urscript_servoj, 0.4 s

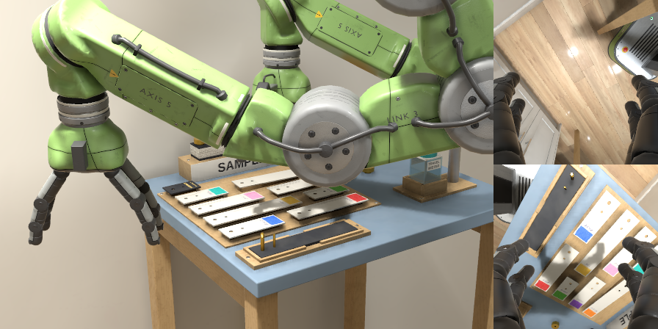R joints -25 -34 93 59 114 158 123, 399 -34 977, -2 5 -100, 97 25 0, 110, tips 18 -63 147, 18 63 147, -18 63 147, -18 -63 147. L joints 27 -28 91 56 116 158 121, 429 351 987, 6 -6 -100, -83 -56 -2, 126, tips 18 74 147, 18 -74 147, -18 -74 147, -18 74 147. Torso joints 732. Base. Camera -223 914 1368, 56 -76 -34, -81 -58 -3
servoj([-0.4378, -0.6000, 1.6155, 1.0275, 1.9948, 2.7637, 2.1498]) # right
rq_move(32) # right
set_thumb([0.018, -0.063, 0.147]) # right
set_index([0.018, 0.063, 0.147]) # right
set_middle([-0.018, 0.063, 0.147]) # right
set_ring([-0.018, -0.063, 0.147]) # right
servoj([0.4665, -0.4933, 1.5835, 0.9764, 2.0212, 2.7659, 2.1071]) # left
rq_move(0) # left
set_thumb([0.018, 0.074, 0.147]) # left
set_index([0.018, -0.074, 0.147]) # left
set_middle([-0.018, -0.074, 0.147]) # left
set_ring([-0.018, 0.074, 0.147]) # left
set_torso([0.732])
set_base([0.000, 0.000, 0.0000])

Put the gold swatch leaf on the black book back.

servoj([-0.4352, -0.5265, 1.5841, 0.9441, 2.0458, 2.6753, 1.6965]) # right
rq_move(82) # right
set_thumb([0.018, -0.053, 0.147]) # right
set_index([0.018, 0.046, 0.147]) # right
set_middle([-0.018, 0.046, 0.147]) # right
set_ring([-0.018, -0.046, 0.147]) # right
servoj([0.4582, -0.4565, 1.5752, 0.9505, 2.0179, 2.7698, 2.1121]) # left
set_torso([0.729])
set_base([0.000, 0.000, 0.0001])
